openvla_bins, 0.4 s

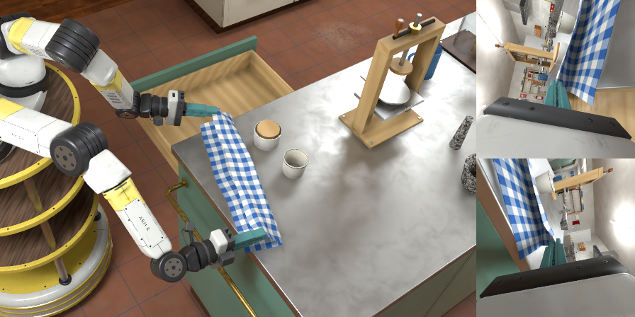R 57 200 1465, 86 -23 45, 18 -68 -71, 2. L -79 -147 1741, 97 7 21, -21 63 75, 2. Camera 2163, 6 -64 -77

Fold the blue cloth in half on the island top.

108 146 141 130 128 127 0 107 146 142 128 130 127 0
